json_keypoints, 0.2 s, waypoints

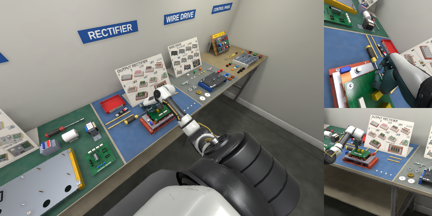R 508 -311 83, 6 6 -100, 75 65 8, 6, tips 18 32 107, 18 62 108, 6 44 66, -10 42 58, -22 41 52. Base. Head -39 48. Camera 54 -55 698, 52 -42 -75, -63 -77 0
{"arm": {"points": [501.4, -317.2, 202.6, 498.4, -319.1, 81.9, 518.1, -302.0, 84.0], "thumb": [17.5, 31.6, 106.7], "index": [17.8, 61.9, 107.8], "middle": [6.0, 43.7, 65.6], "ring": [-10.3, 41.5, 57.8], "little": [-22.5, 40.9, 52.2]}, "base": [0.0, 0.0, 0.000], "head": [-0.685, 0.838]}

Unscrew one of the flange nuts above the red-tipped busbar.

{"arm": {"points": [497.8, -313.5, 205.0, 494.7, -314.7, 84.3, 520.2, -307.4, 86.5], "thumb": [17.4, 31.4, 106.8], "index": [17.4, 61.9, 107.7], "middle": [6.0, 43.7, 70.6], "ring": [-10.3, 39.5, 60.8], "little": [-21.5, 40.9, 54.2]}, "base": [0.1, -0.1, 0.000]}
